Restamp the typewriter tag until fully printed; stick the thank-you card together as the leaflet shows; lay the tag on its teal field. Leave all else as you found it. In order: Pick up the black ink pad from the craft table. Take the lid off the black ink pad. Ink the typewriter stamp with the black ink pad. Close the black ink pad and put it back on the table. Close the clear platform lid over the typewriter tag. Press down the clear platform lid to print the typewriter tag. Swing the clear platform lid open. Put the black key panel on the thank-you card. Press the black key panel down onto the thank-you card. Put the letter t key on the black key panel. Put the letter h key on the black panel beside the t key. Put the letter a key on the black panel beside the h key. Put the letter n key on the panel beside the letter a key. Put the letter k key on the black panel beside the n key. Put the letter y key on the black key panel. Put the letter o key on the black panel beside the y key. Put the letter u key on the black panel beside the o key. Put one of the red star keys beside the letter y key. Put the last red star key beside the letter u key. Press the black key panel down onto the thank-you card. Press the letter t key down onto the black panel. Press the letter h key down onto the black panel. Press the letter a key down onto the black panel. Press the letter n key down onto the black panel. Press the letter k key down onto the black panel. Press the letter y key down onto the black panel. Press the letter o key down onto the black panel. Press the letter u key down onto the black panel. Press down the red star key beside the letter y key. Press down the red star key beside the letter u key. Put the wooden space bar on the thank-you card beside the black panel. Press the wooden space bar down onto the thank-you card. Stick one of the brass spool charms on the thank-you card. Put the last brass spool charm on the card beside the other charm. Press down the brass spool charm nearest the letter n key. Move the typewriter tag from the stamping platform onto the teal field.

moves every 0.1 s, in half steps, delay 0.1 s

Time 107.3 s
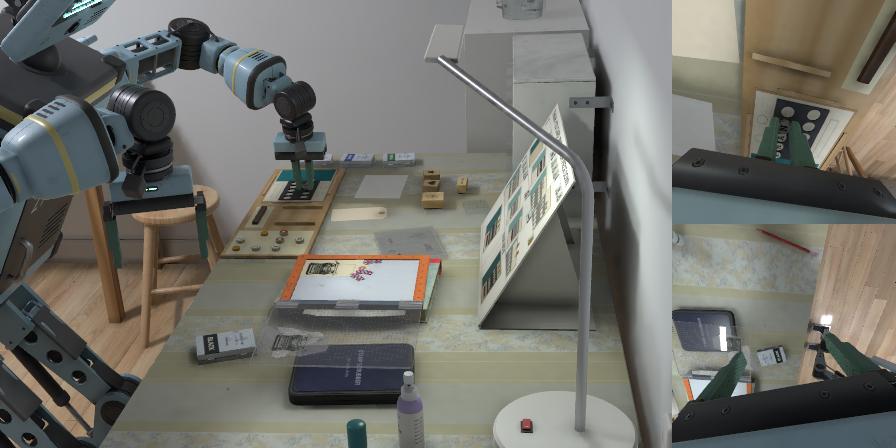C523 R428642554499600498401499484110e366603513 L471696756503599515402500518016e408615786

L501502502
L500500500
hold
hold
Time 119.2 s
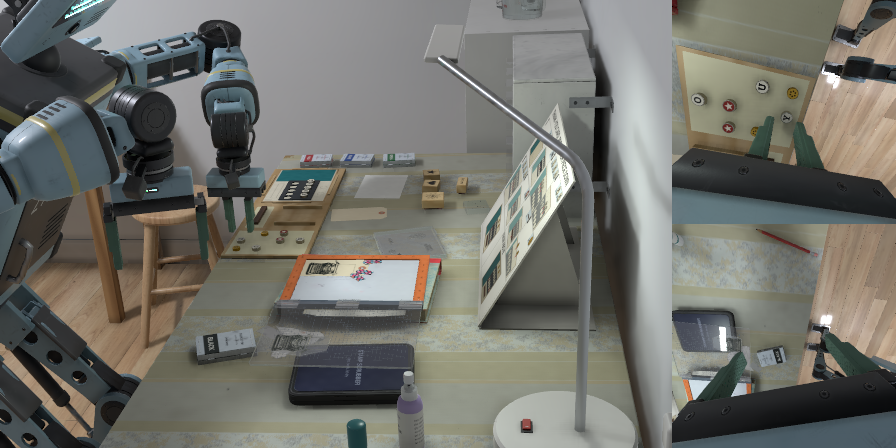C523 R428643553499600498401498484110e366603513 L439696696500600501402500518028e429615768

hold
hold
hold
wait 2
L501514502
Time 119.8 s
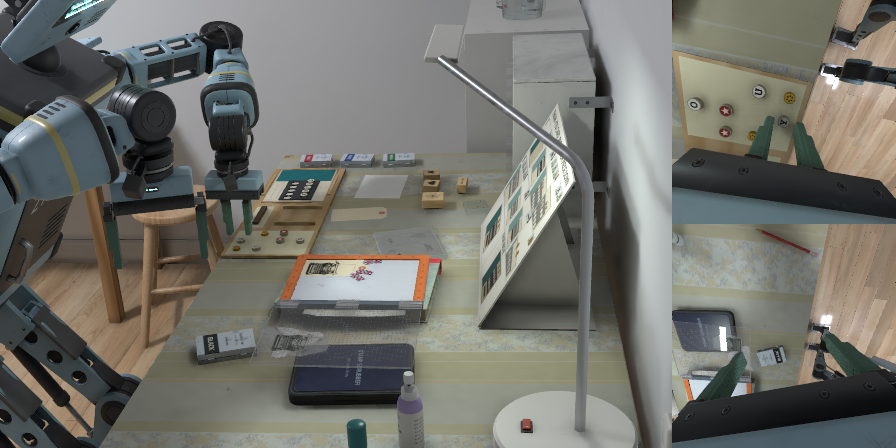C523 R428642553499600498401498484110e366603513 L438696695500600500402500518028e429615768

L503524503
L501522502
L500512500
L500506500
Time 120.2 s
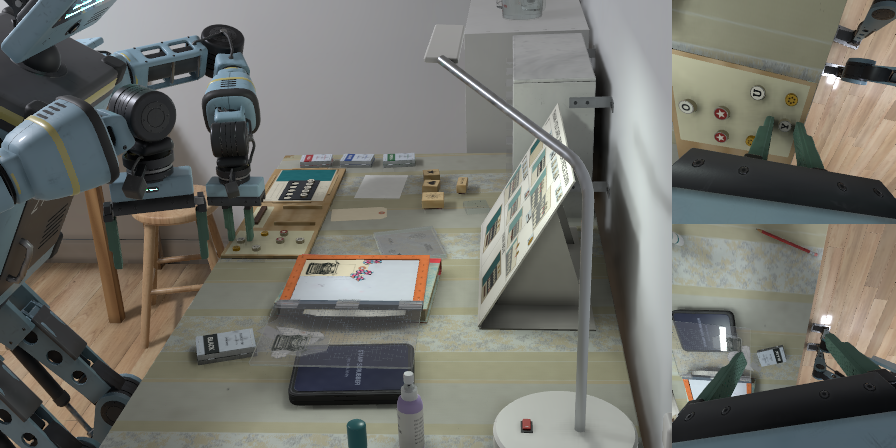C523 R428642553499600498401498484110e366603513 L439700696500600500402499518028e429617767

hold
hold
hold
L500498500500500500471
hold
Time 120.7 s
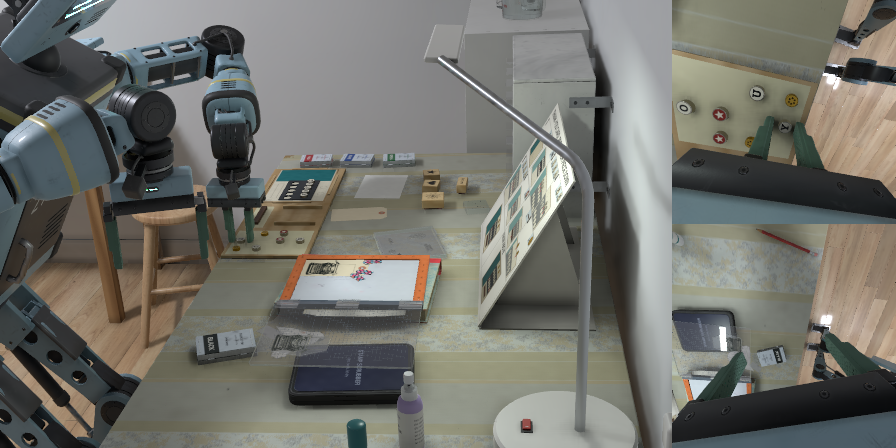C523 R428642553499600498401498484110e366603513 L439700696500600500402500518028e430618767

hold
hold
L503492505
L505476512
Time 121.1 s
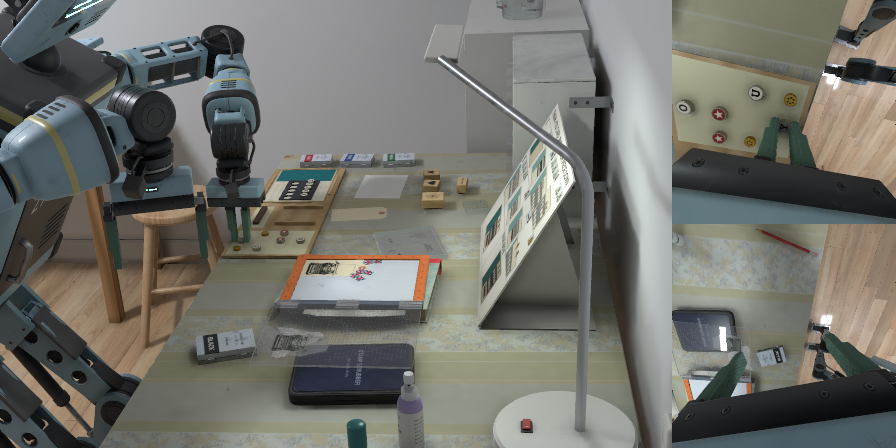C523 R428642553499600498401498484110e366603513 L439700696500600500402499518016e430617767

L515470542502500499500
L529478586506500500500
L538488613506500500500e428492567
L542496621507500498500e426496562
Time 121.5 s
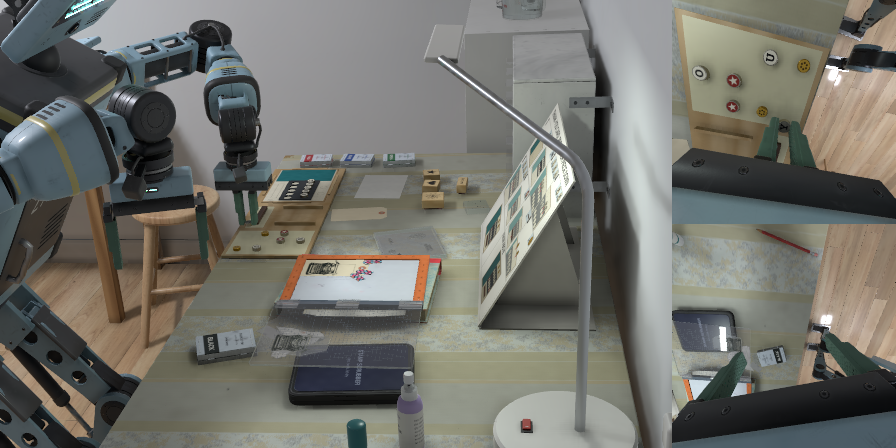C523 R428643553499600499401498484110e366603513 L443695709500600503402500518015e422615775

L542498619509500498500e431506551
L542498621511500499500e435508544
L541500622509500498500e442510533
L542502621509500498500e450508527
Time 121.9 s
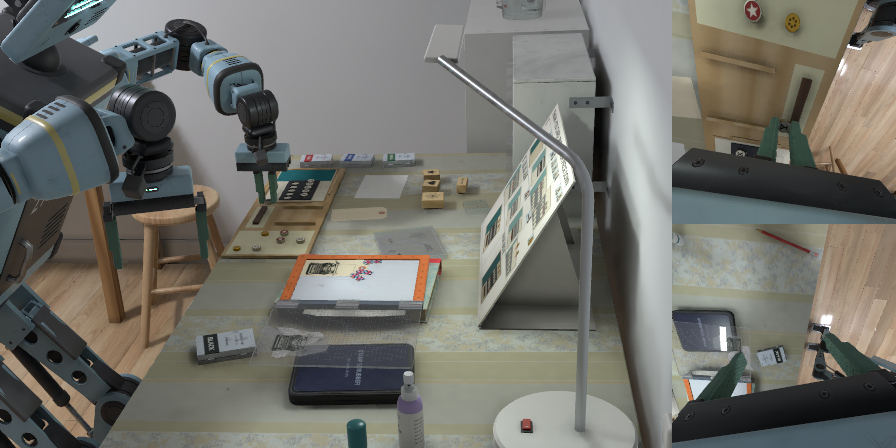C523 R428642553499600499401499484110e366603513 L453694736501600509402500518015e406616787

L542504621509500498500e461506520
L544504621509500496500
L537510600507500498500
L524516567
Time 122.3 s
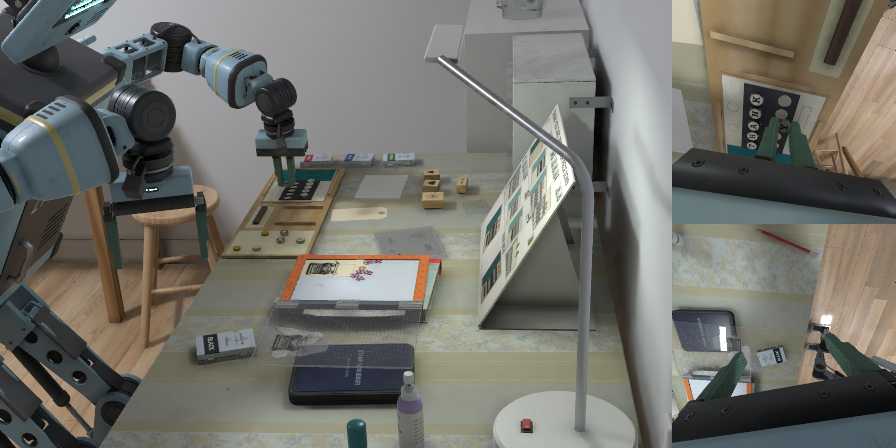C523 R428642553499600498401498484110e366603513 L461695762502599514402500518015e397617792

L513514535502500499500
hold
hold
L501500498
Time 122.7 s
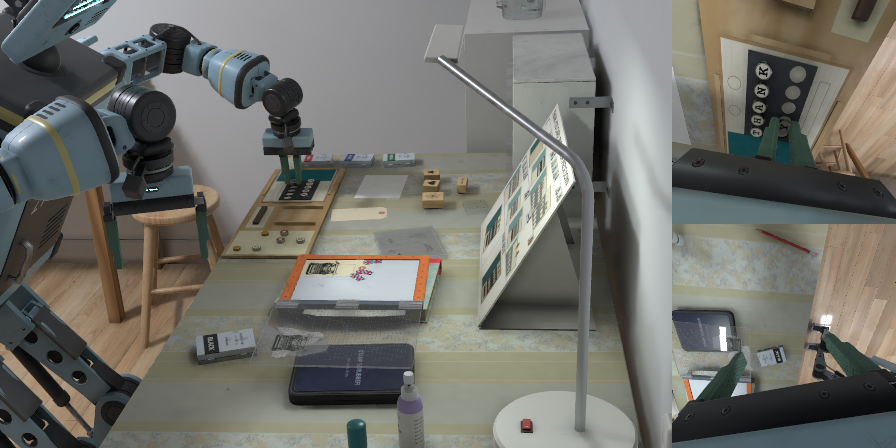C523 R428642553499600498401498484110e366603513 L464697769503599515402500518015e396618793

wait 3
L500500500
hold
hold
L499506502
L499510504
L499508504
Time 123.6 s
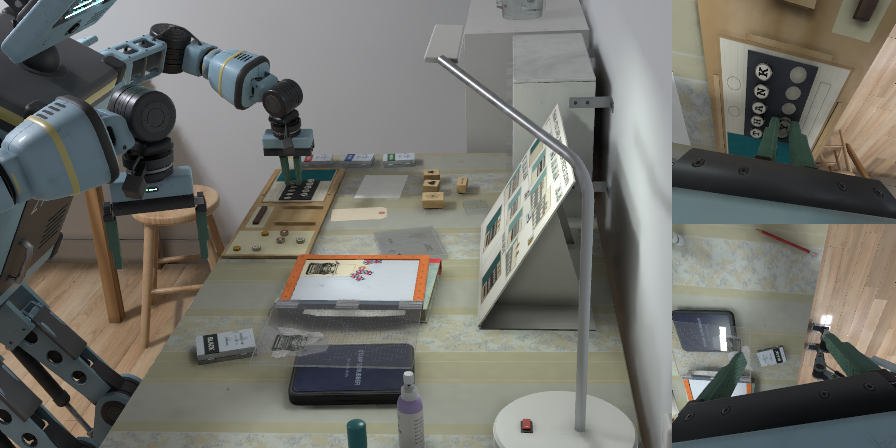C523 R428642553499600498401498484110e366603513 L464698769503599515402500518015e396618792

L500504500
L499502498
L499502498
L500502500491500502500
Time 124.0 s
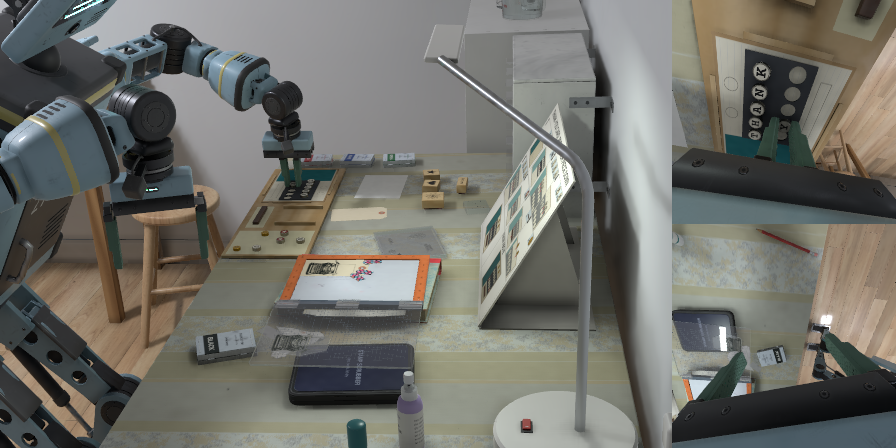C523 R428642553499600498401498484110e366603513 L464699769503599516402500518015e396619792

L500502500482500503500
L500502500480498505500
L500502500480498503500
L500502500487500500500
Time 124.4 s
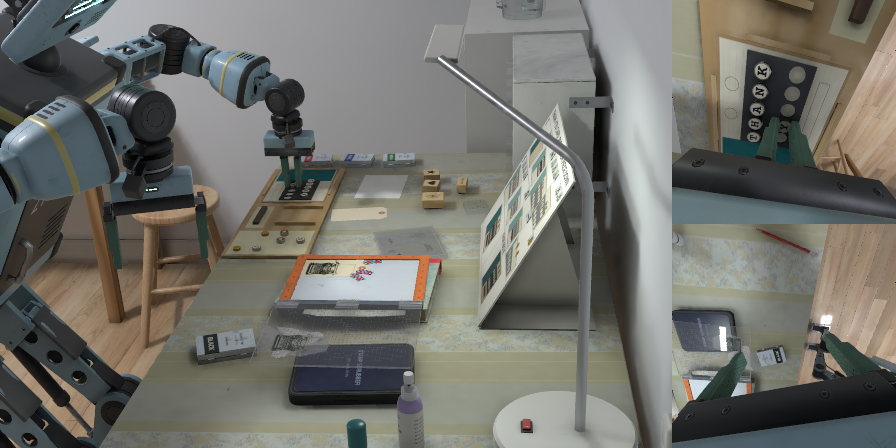C523 R428642553499600498401498484110e366603513 L464699769500600504401500517015e395619793

L500500500
hold
hold
L500500500500500500514
hold
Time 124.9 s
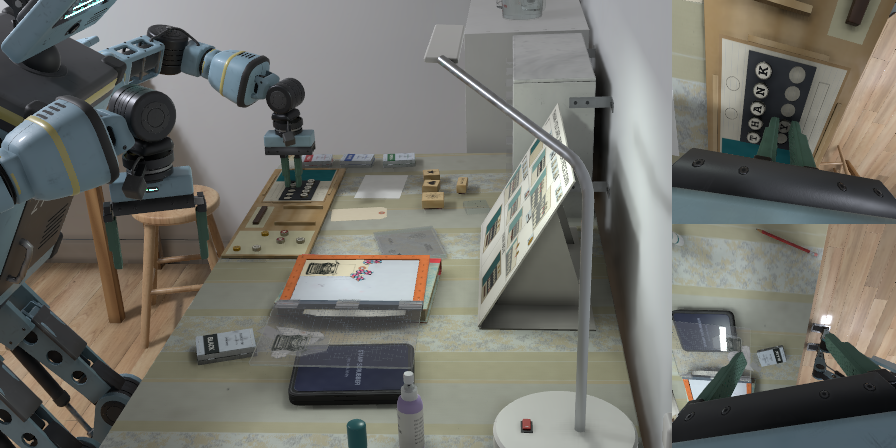C523 R428642553499600498401498484110e366603513 L464700769500600500401500517015e394619793

hold
hold
L500498500
L500492500
L500482494
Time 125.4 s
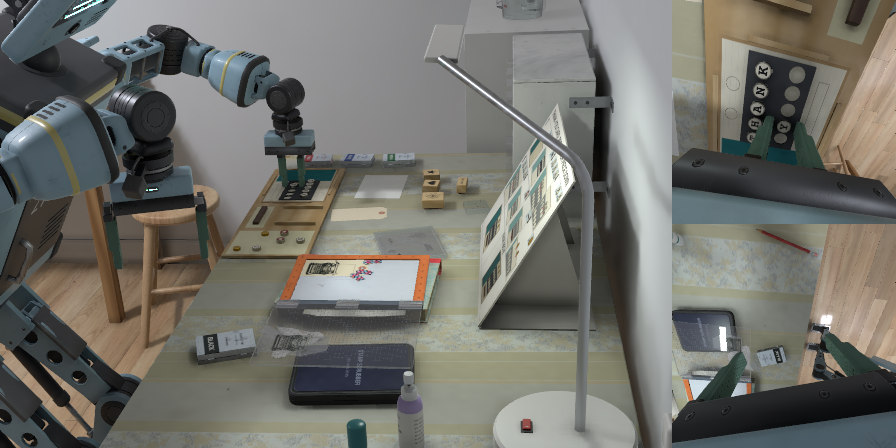C523 R428642553499600498401498484110e366603513 L464699769500600500401500517029e394619793

L502474480
L505474447
L507482406502500501500
L509492378e565482471
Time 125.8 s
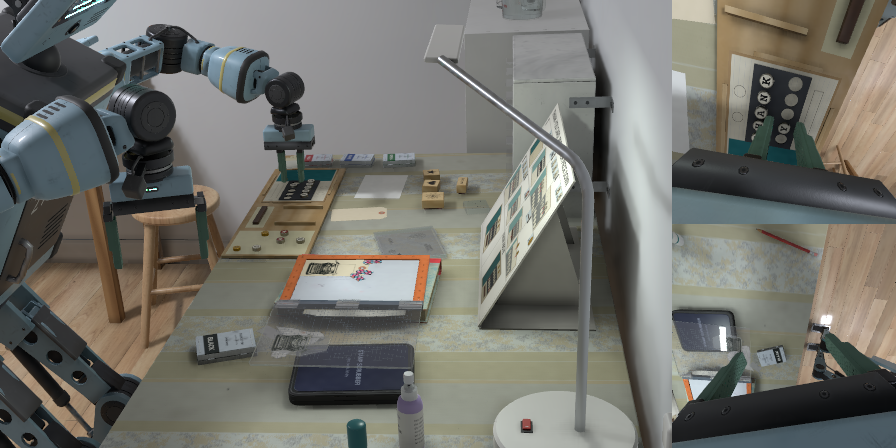C523 R428642554499600498401498484110e366603513 L464695764500600500401500517029e395618793

L508496371e576478460
L510498372e579480452
L508500371e578486446
L508500371e582488434
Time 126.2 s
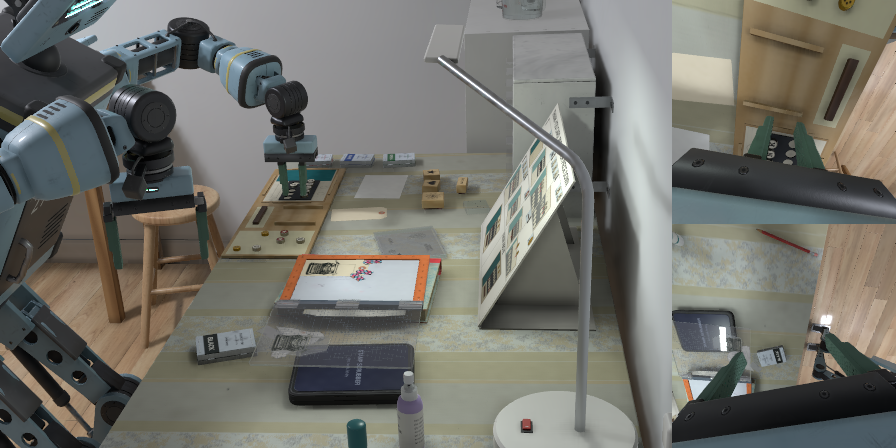C523 R428642553499600498401498484110e366603513 L466693736500600501401500517029e411614785

L510500372e580488425
L510502372500502500500
L510504372
L509508390
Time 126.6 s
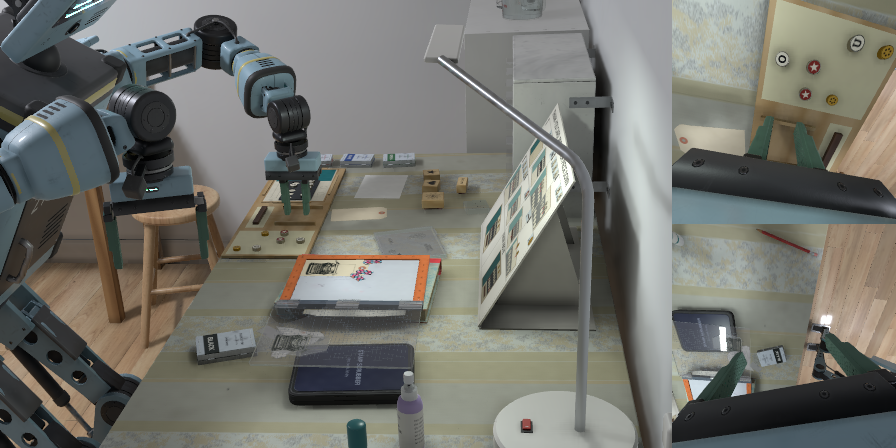C523 R428642553499600498401498484110e366603513 L468694707500600501402500518029e428612768

L507512427e535502444
L502512463
L500508487
hold
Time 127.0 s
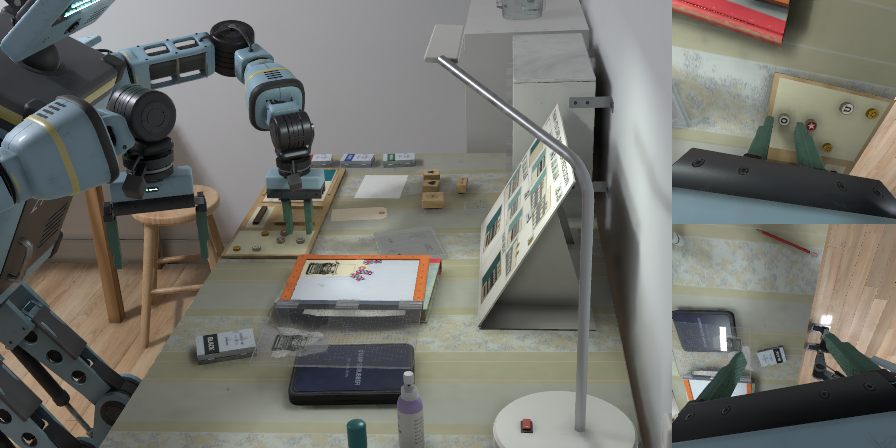C523 R428642553499600498401498484110e366603513 L469696690500600501402500518029e438613755

hold
hold
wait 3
L501512502
L501522502
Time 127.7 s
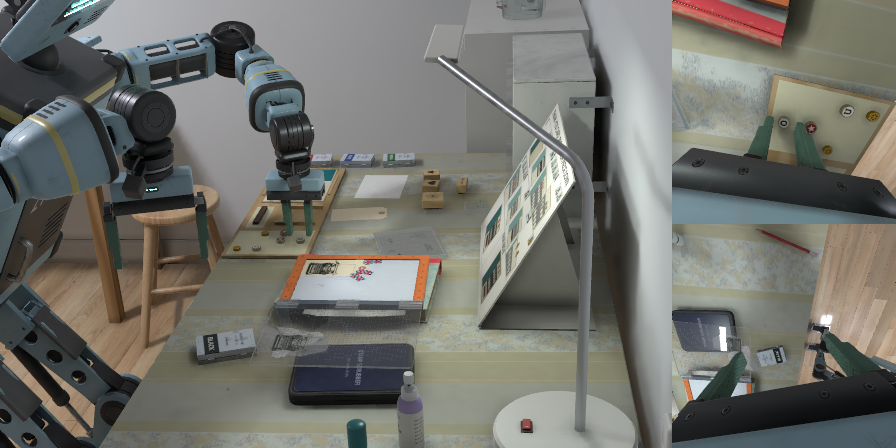C523 R428642553499600498401498484110e366603513 L469696689500600500402500518029e438613755

L501520502
L500512500
hold
hold
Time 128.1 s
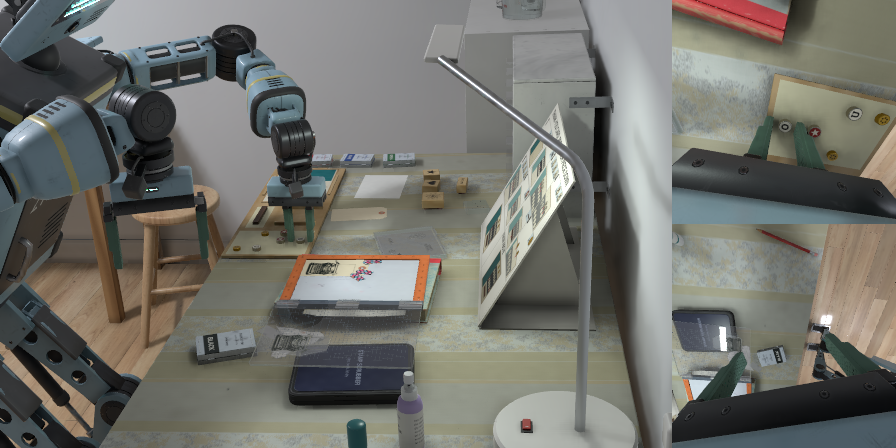C523 R428642553499600498401498484110e366603513 L470700690500600500402500518029e438615754

L500500500
hold
hold
L500500500500500500470
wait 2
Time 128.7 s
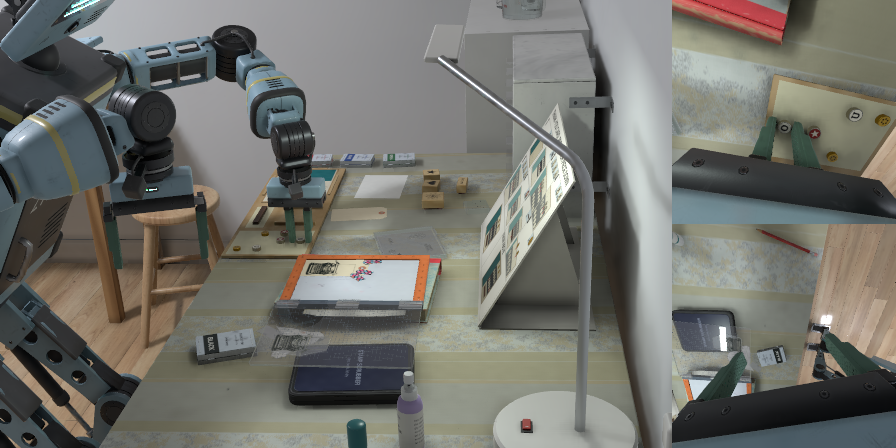C523 R428642553499600498401498484110e366603513 L470700690500600500402500518017e438615754

hold
L501490504
L499476512
L496470543502500499500
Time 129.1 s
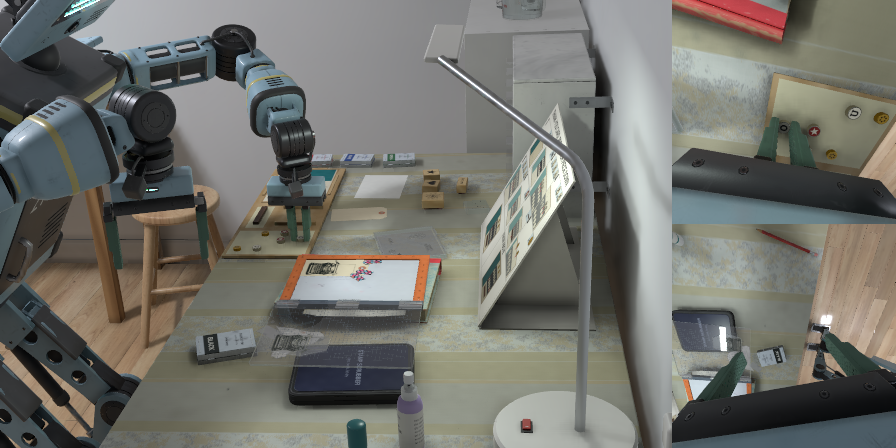C523 R428643553499600498401498484110e366603513 L470699691500600500402500518016e438615755

L492478585506500500500e461484562
L490488614506500500500e447486576
L487494621506500500500
L487496621509498498500
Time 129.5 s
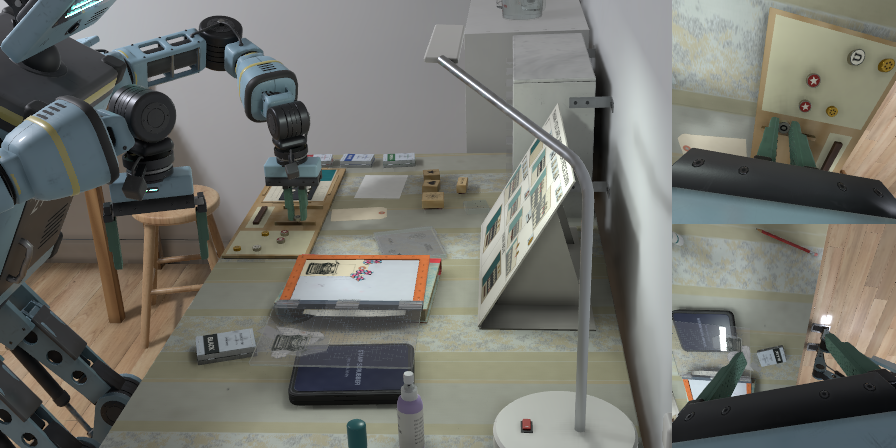C523 R428642553499600498401498484110e366603513 L468694710501600504402500518015e430612767

L487500621511498499500
L490500620508500500500
L490502620508500500500e430506555
L490502620509500498500e430506548
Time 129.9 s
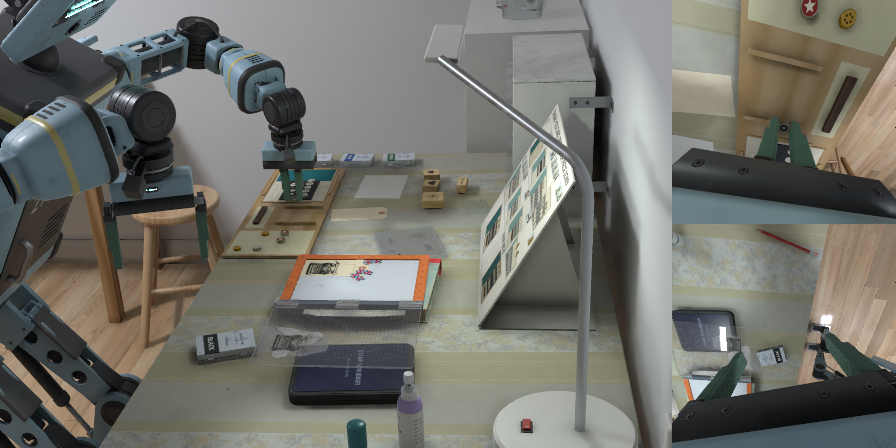C523 R428642553499600499401498484110e366603513 L465694737501599510402500518015e414614782

L491504618509500498500
L491510602
L493514567504500499500
L496512534
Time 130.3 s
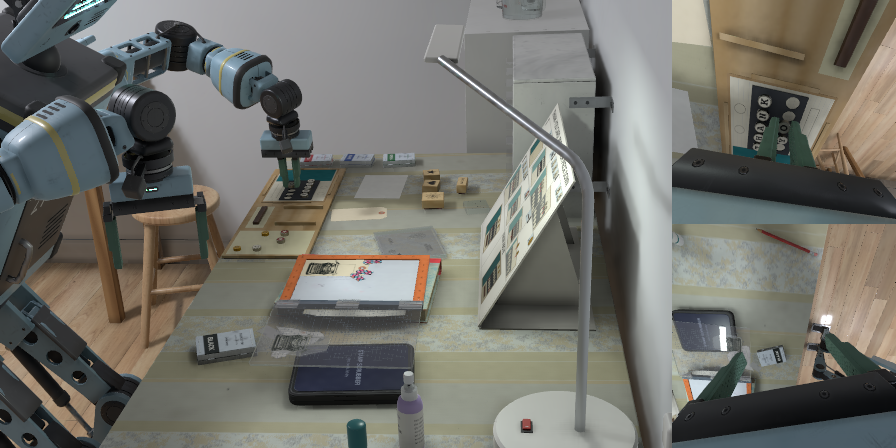C523 R428642554499600498401499484110e366604513 L463696761502599515402500517015e400617791

L500506513
hold
hold
hold
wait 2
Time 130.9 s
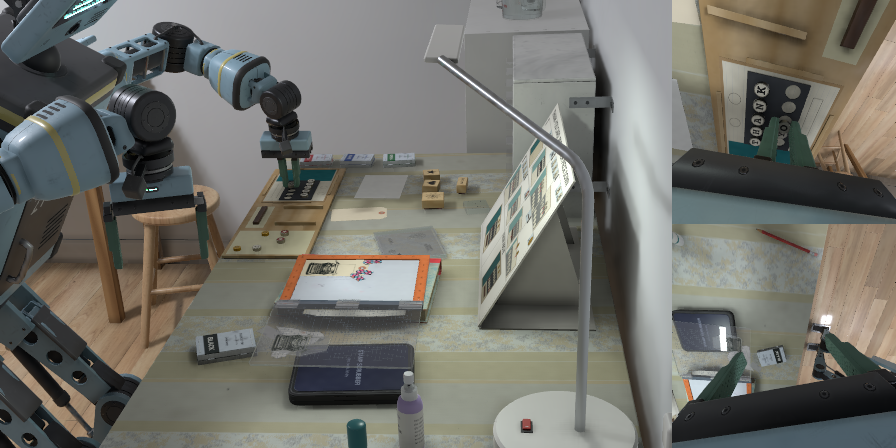C523 R428642553499600498401498484110e366604513 L463697764503599516402500518015e398618792

hold
L498506501
L498510501
L498508501
L499504502
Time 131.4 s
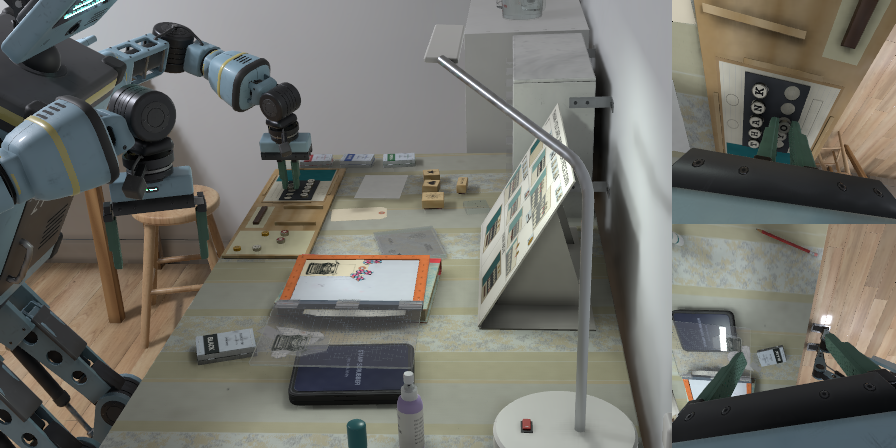C523 R428642553499600498401498484110e366604513 L463698764503599516402500518015e398618792

L500504500
L501502498498500499500
L501502498491500502500
L500502500482500503500
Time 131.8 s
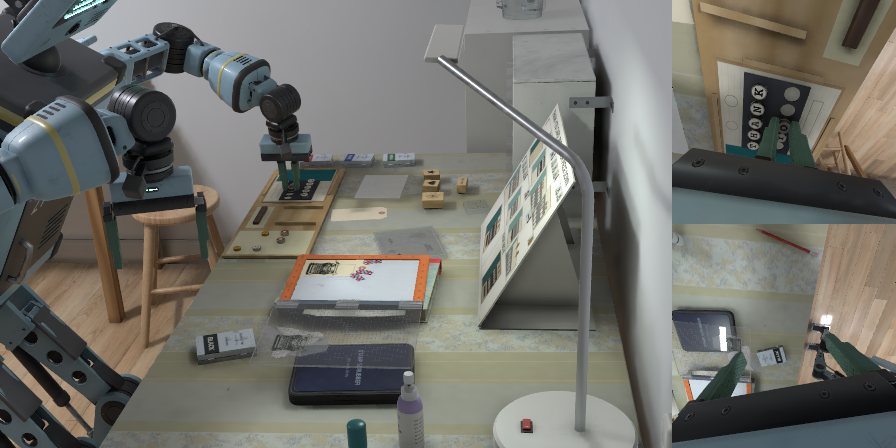C523 R428642553499600498401498484110e366604513 L463699764502599514402500518015e398618792

L500502500480500503500
L499502502480500503500
hold
L500500500
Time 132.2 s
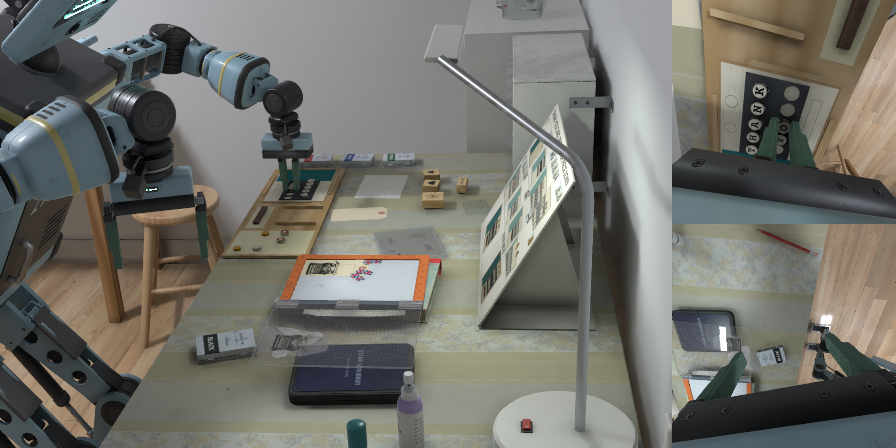C523 R428642553499600498401498484110e366604513 L463699764500600501402500518015e395619793

hold
hold
hold
L500500500500500500513
hold
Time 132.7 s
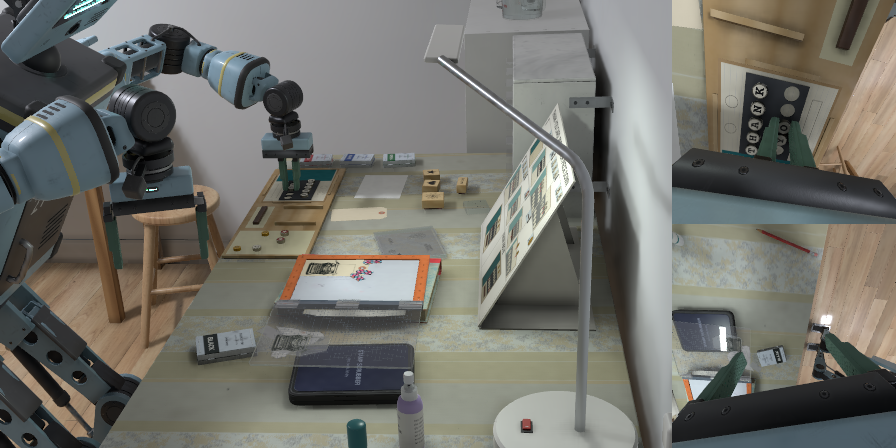C523 R428642553499600498401498484110e366604513 L463699764500600501402500518015e395619793

hold
hold
L500496500
L500492500
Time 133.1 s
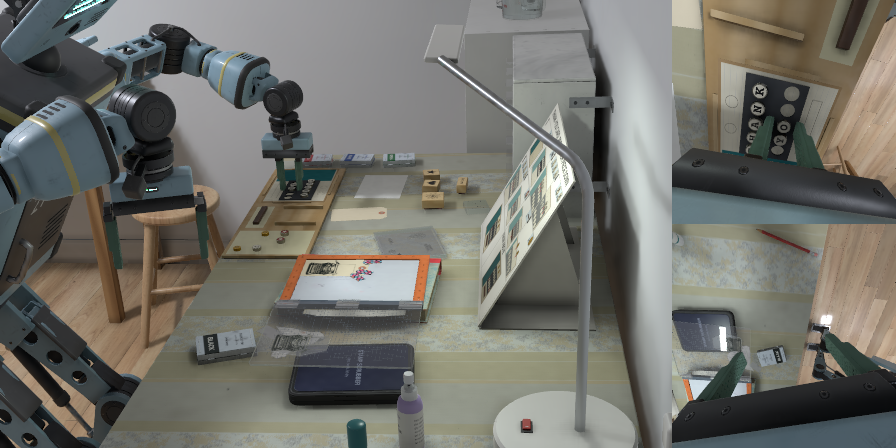C523 R428642553499600498401498484110e366604513 L463699764500600501402500518028e395619793

L498484493
L495474480
L490474449
L481482407
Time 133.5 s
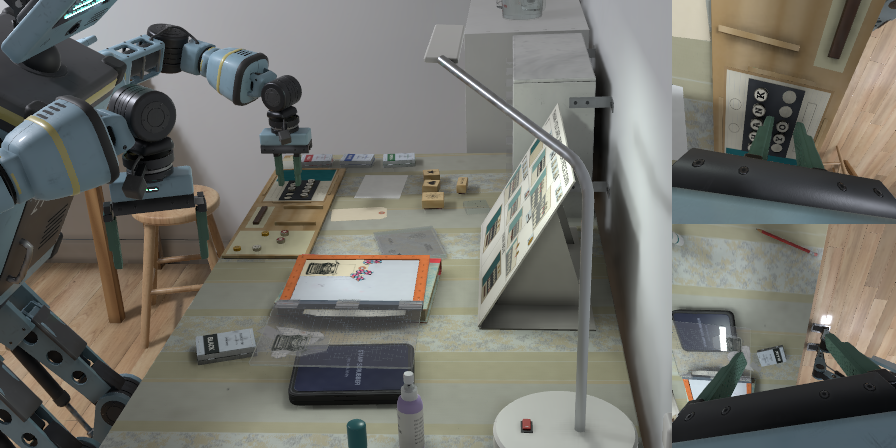C523 R428642553499600498401498484110e366604513 L462695760501600501402500517028e395618793

L477490379
L475496370
L475500370e572484461
L475500372
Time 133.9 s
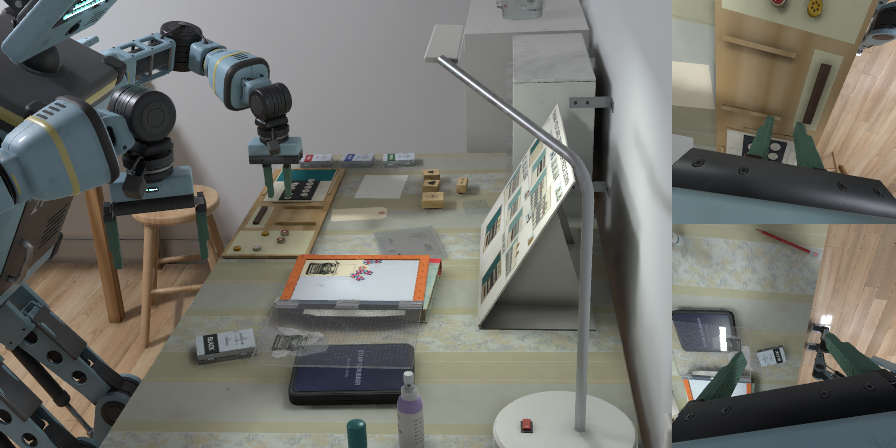C523 R428642553499600498401498484110e366604513 L457693734500600501402500518028e404617789

L475498372
L475502372
L477502372e585492416
L475504372e582492405
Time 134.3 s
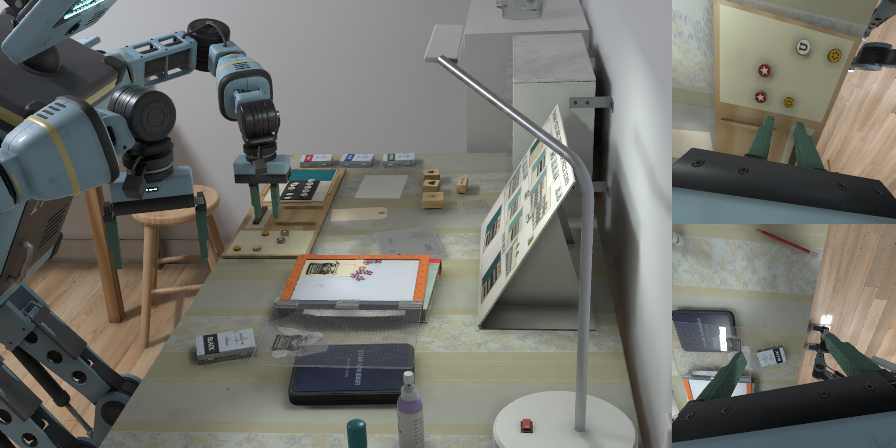C523 R428642553499600498401498484110e366604513 L451694705500600501402500518028e421615776

L479508392e565502413
L486514427e542510435
L492514464e521508464
L498506487
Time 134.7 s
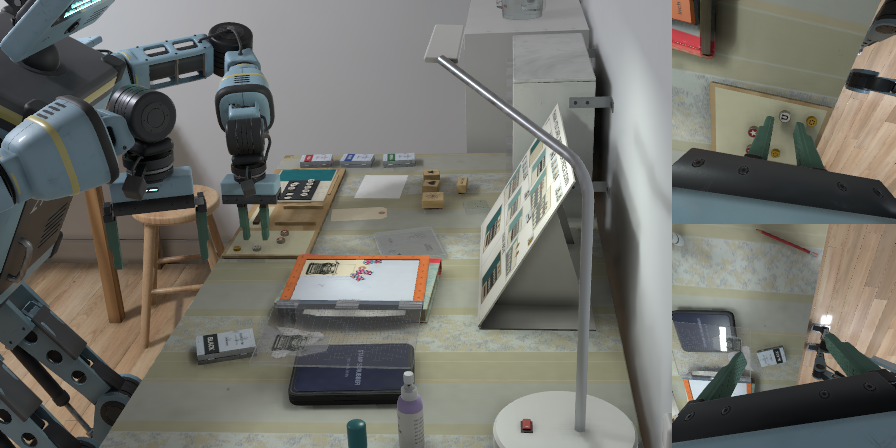C523 R428643553499600498401498484110e366603513 L447696685500600501402500518028e436614758

hold
hold
hold
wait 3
L501514502
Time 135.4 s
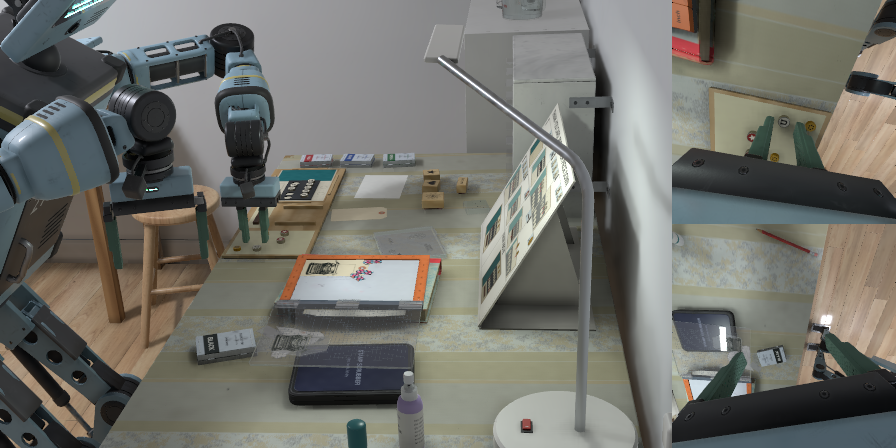C523 R428642553499600498401498484110e366603513 L447696684500600500402500518028e437615756

L501524502
L500522500
L500512500
hold
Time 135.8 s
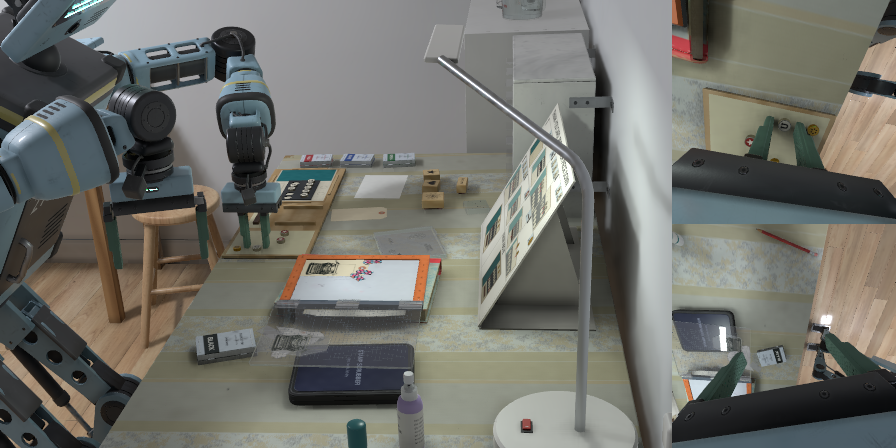C523 R428642553499600498401498484110e366603513 L447700684500600500402500518028e437617756

hold
hold
L500500500500500500471
hold
hold
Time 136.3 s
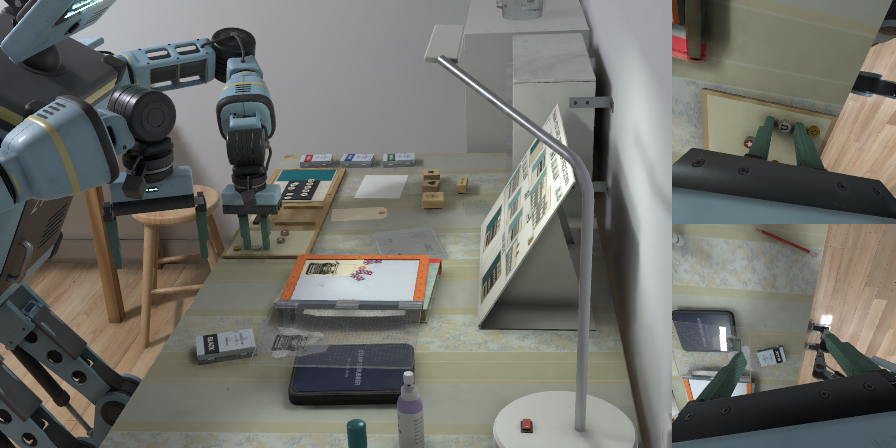C523 R428642553499600498401498484110e366603513 L447700684500600500402500518025e437617756

hold
L501492504
L502476513
L509470542502500499500
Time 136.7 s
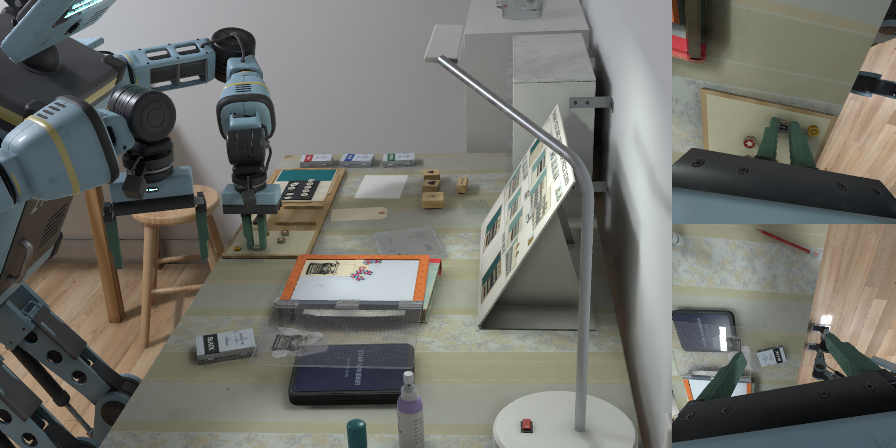C523 R428642553499600498401498484110e366603513 L448700685500600500402500518016e437617757

L517476584506500500500
L521488612508500500500e442488579
L523494619509500498500e436488577
L523498621509500498500e435500566
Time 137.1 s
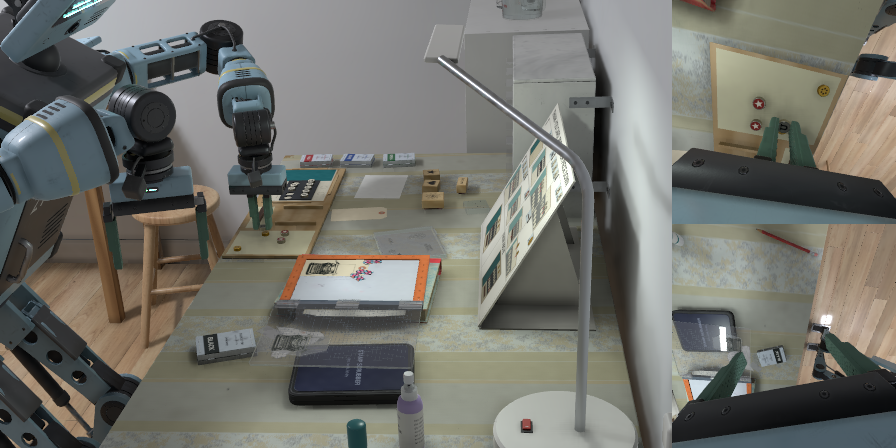C523 R428642553499600499401498484110e366603513 L451695701500600503402500518015e428614769

L523500619509500498500e431508563
L525500620509500498500e434506554
L523502621509500498500e437506546
L525502620509498498500
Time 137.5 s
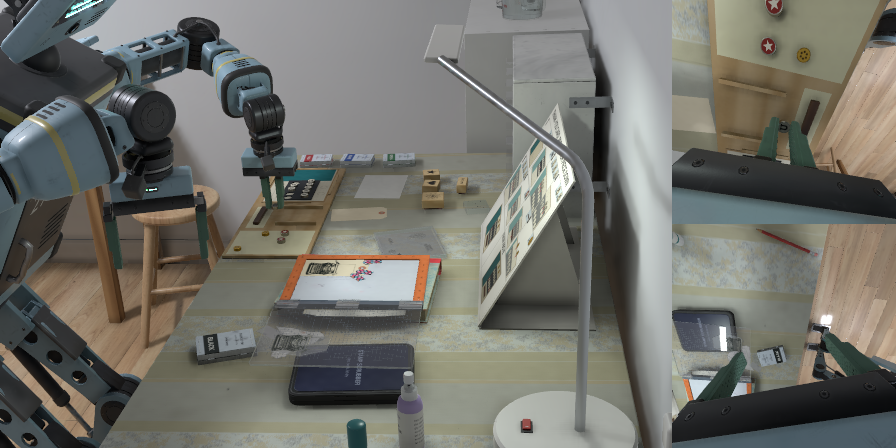C523 R428642553499600499401499484110e366603513 L456694728502600510402500518015e413615783

L525504620509498498500
L521508600
L513514568504500499500
L506514535
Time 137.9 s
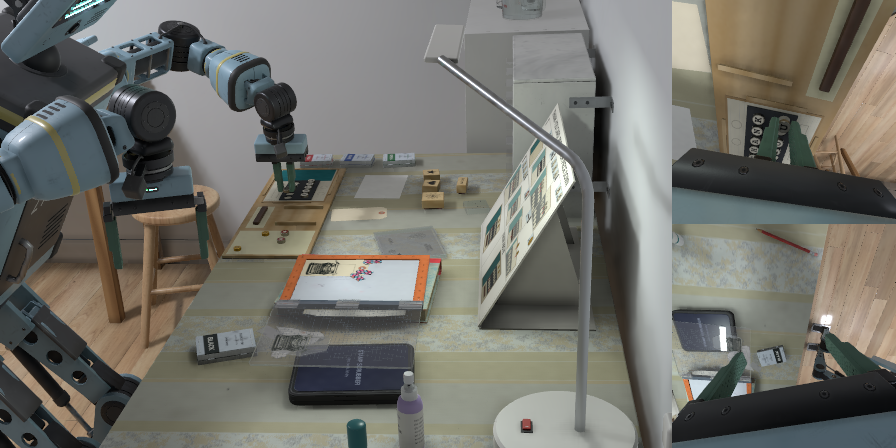C523 R428642553499600498401498484110e366603513 L461695753502599514401500517015e401617790

L503506511
hold
hold
hold
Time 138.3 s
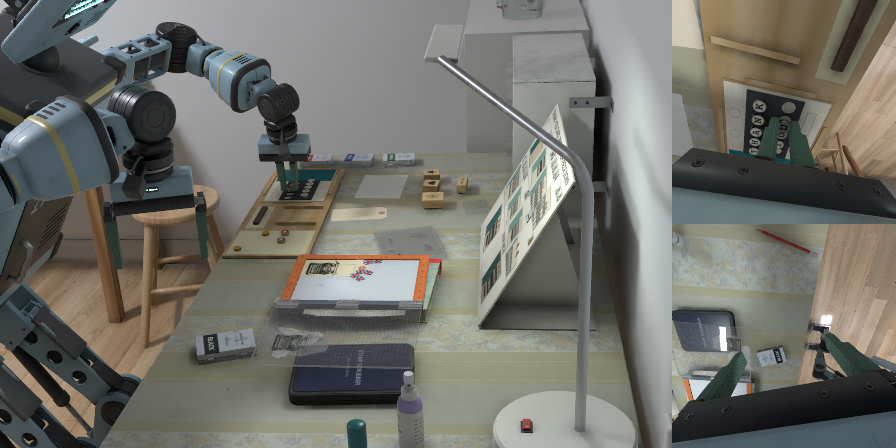C523 R428642553499600498401498484110e366603513 L462697758503599516401500517015e400618791

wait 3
L499506502
L499510504
L497508503
L498506501
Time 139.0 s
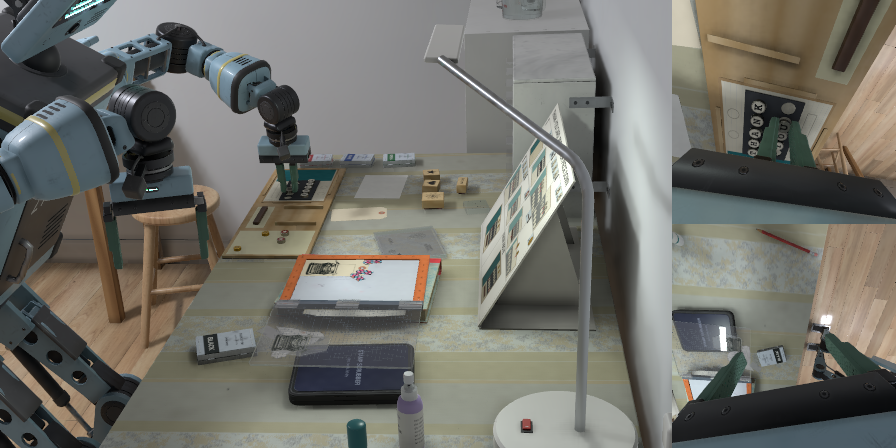C523 R428642553499600498401498484110e366603513 L462698758503599516401500517015e400618791

hold
L501502498498500499500
L501502498491500502500
L500502500484500504500
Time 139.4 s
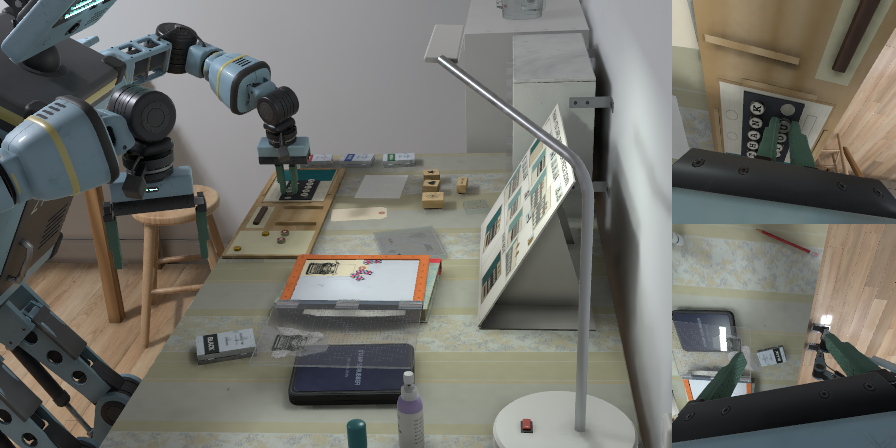C523 R428642553499600498401498484110e366603513 L462699758503599514401500517015e400618791

L500502500480500505500
L500502500480500503500
L500500500487500500500
hold
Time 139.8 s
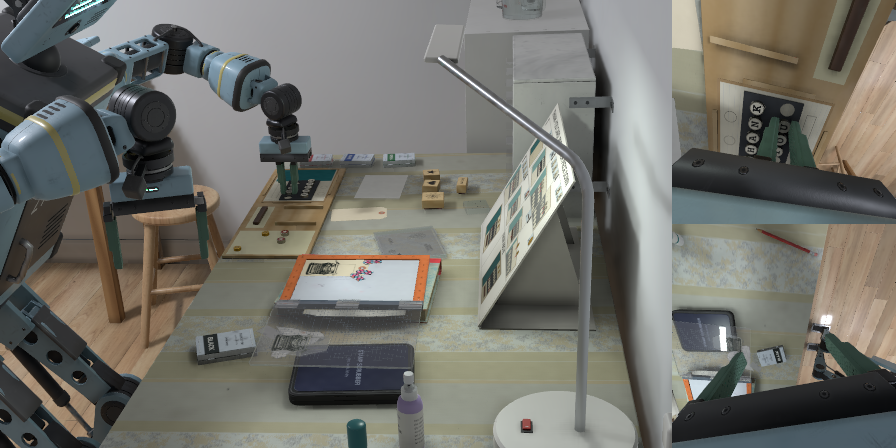C523 R428642553499600498401498484110e366603513 L462699758500600501401500517015e397619792

hold
hold
L500500500500500500513
hold
hold
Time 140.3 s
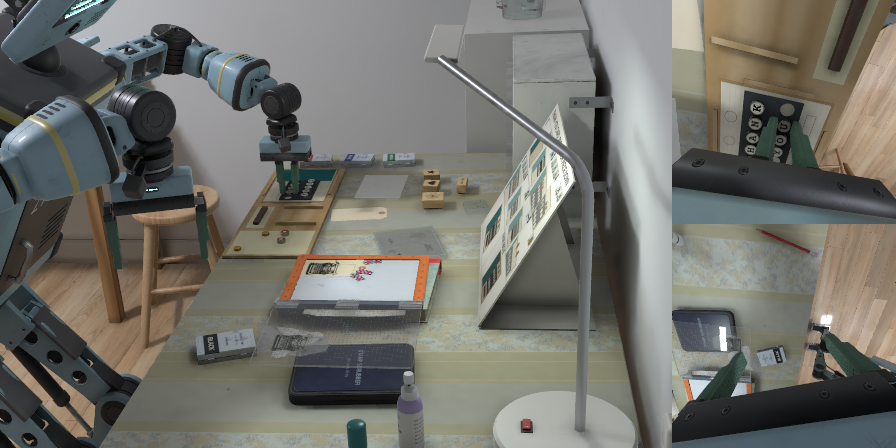C523 R428642553499600498401498484110e366603513 L462699758500600500401500517027e396619792

hold
L500498500
L500492500
L502482494
L500474485
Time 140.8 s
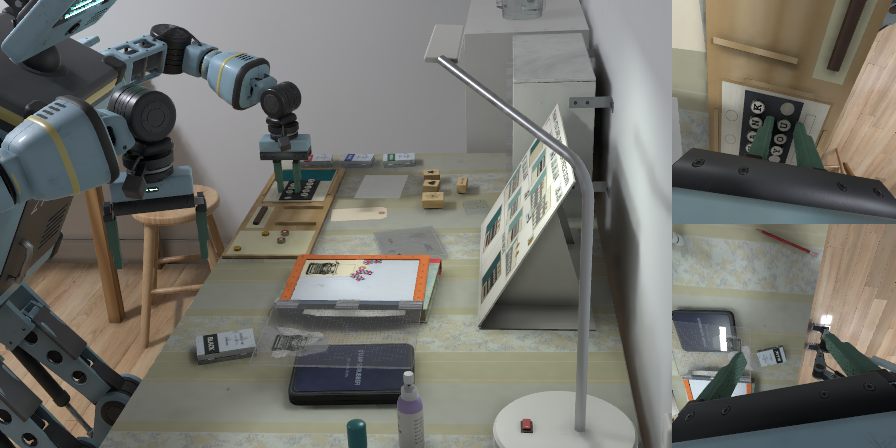C523 R428642553499600498401498484110e366603513 L462698758500600500401500517028e396619792

L500474456
L499482416e543484481
L498492391e563480469
L498496385
